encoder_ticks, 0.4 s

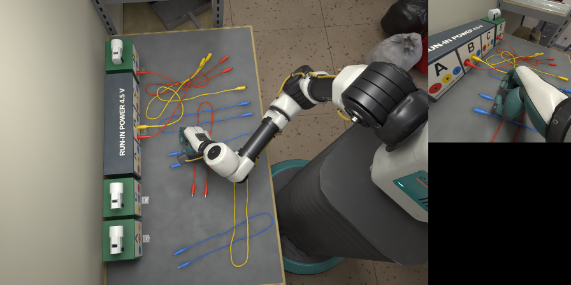R joints -21 26 105 -21 -90 141, 270 -495 52, 39 -25 -89, -53 -85 1, 8, tips 17 30 106, 18 64 108, 7 43 74, -10 40 66, -22 40 59. Torso joints 418. Base. Camera 404 -213 1094, -20 -20 -96, -71 70 0
1813,2343,3239,1812,1029,3654,8,17,30,106,18,64,108,7,43,74,-10,40,66,-22,40,59,418,0,0,2048

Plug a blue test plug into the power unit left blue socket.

1824,2325,3197,1796,1066,3658,8,17,30,106,17,65,108,7,43,74,-10,40,66,-21,40,59,418,0,0,2048
